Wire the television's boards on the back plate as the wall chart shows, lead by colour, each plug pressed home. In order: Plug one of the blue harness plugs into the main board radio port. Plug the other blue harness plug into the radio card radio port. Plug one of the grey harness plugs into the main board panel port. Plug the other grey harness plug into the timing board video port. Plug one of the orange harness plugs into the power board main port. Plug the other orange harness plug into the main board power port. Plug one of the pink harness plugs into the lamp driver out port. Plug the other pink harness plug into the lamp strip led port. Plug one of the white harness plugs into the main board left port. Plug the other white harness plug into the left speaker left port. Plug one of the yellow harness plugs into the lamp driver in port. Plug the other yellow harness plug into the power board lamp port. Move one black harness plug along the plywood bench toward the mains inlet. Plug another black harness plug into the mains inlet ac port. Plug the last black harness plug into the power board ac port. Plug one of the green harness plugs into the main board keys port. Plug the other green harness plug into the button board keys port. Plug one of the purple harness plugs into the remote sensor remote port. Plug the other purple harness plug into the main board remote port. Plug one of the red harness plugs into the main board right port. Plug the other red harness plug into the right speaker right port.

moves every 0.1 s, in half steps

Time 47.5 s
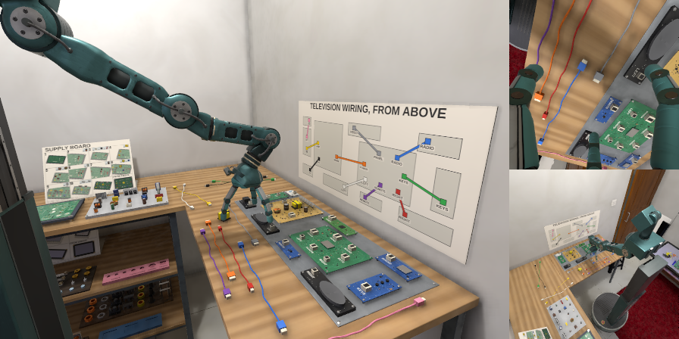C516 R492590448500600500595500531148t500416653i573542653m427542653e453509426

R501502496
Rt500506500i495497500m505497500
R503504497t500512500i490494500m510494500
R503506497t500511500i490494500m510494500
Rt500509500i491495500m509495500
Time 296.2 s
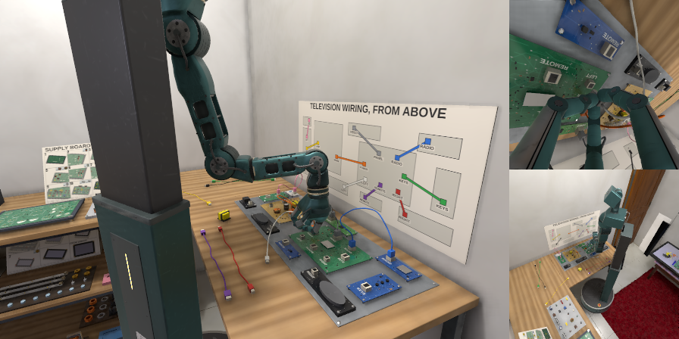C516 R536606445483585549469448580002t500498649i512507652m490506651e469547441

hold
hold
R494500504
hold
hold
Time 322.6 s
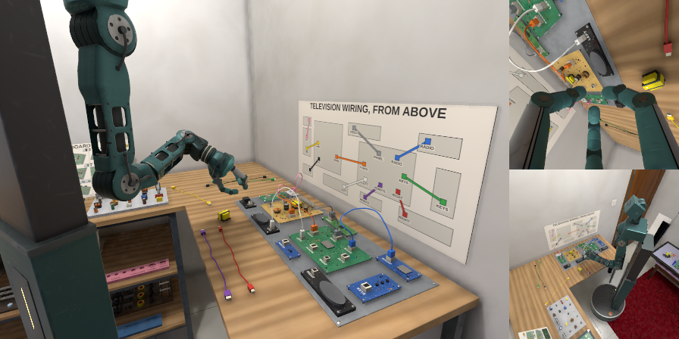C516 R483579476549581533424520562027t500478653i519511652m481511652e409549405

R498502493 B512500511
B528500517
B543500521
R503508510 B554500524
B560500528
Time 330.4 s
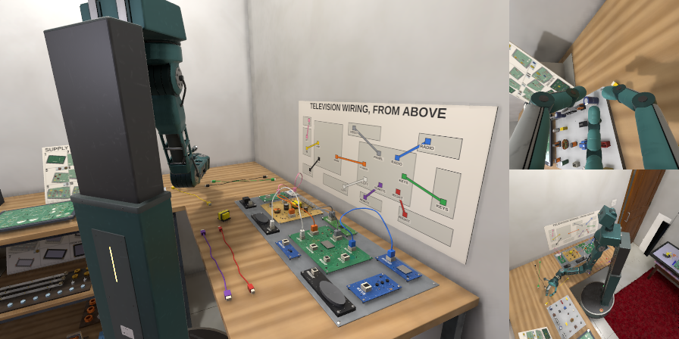C516 R394592587437554556541584464027t500478653i519511652m481511652e431569478

R499544497e506528541
R498542495e507528539
R497540497e507528539
R497542497e507530539
R497542497e507530539
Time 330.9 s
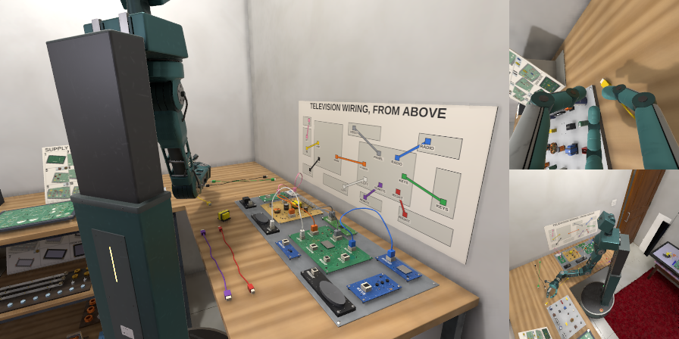C516 R394603587437554556541584464027t500478653i519511652m481511652e431580478

R498534495e506530536
R498522495e506520536
R499510497e506504536
hold
hold
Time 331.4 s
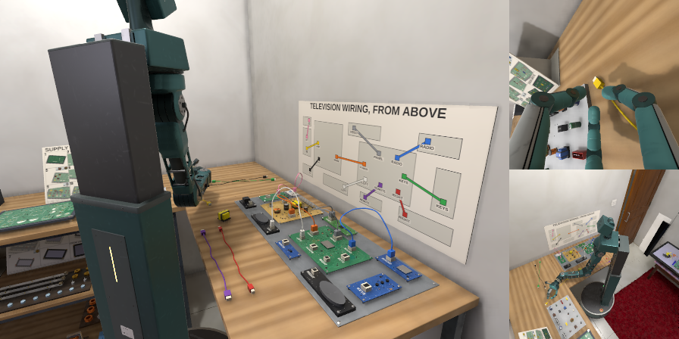C516 R394608587437554556541584464027t500478653i519511652m481511652e431587478

R498502495
hold
R495504496
R488510504
R478518513
R471526521500502500500
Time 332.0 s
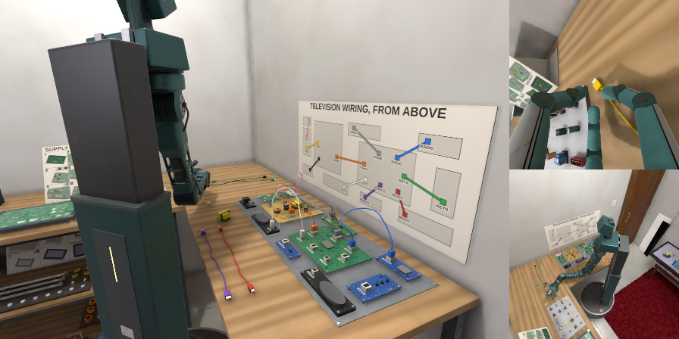C516 R391610589437554556541584464027t500478653i519511652m481511652e431586480

R466530524
R467528520
R472520518
R481514512
R487510506
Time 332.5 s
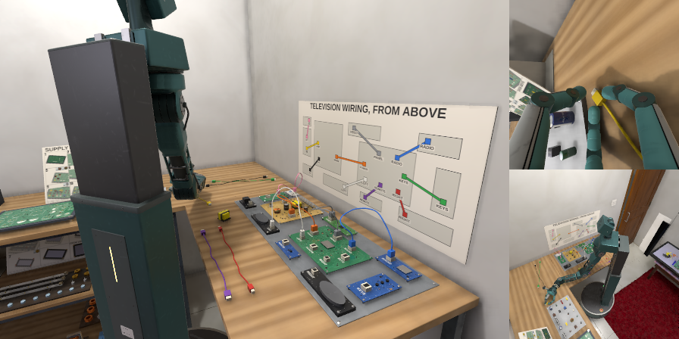C516 R385616595437554556540584464027t500478653i519511652m481511652e429583487

R492504499
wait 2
Rm499501501
Rt500503500i499499501m501499501
Rt500506500i497498501m503498501
Ri496498500m504498500
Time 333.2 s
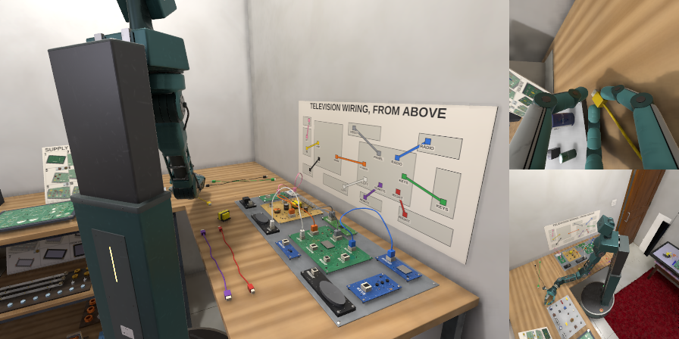C516 R385617595438554556540584464021t500482653i517510653m484509653e428583488

Rt500506500i495497500m505497500
Rt500506500i498499500m503498500
Rt500506500i500500499m501500500
Rt500506500i500500499m500500499
Rt500506500
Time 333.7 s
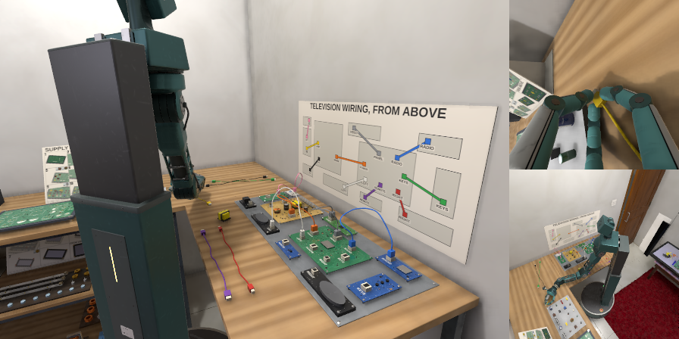C516 R384617595438554556540584464013t500491653i516509652m485509653e428583488

Rm502499499
Rt500506496i490494496m511493495
Rt500514490i478488487m523487486
Rt500522483i468482475m533481474
Rt500520485i466480472m535480471
